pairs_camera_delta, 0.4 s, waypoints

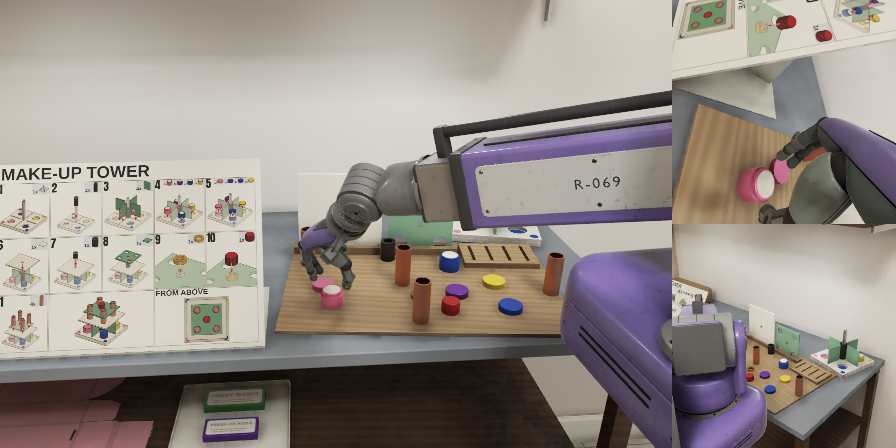R -10 90 992, 22 76 61, -78 -24 58, 51, tips 15 15 122, 24 81 123, 6 81 123, -8 31 78, -18 32 70. Base. Camera 538, -1 -92 -39

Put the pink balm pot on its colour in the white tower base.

position x=+0 y=+14 z=+7 grip=+1 thumb thumb_x=+0 thumb_y=+0 thumb_z=+0 index index_x=+0 index_y=+0 index_z=+0 middle middle_x=+0 middle_y=+0 middle_z=+0 ring ring_x=+0 ring_y=+0 ring_z=-1 little little_x=+0 little_y=+0 little_z=+0
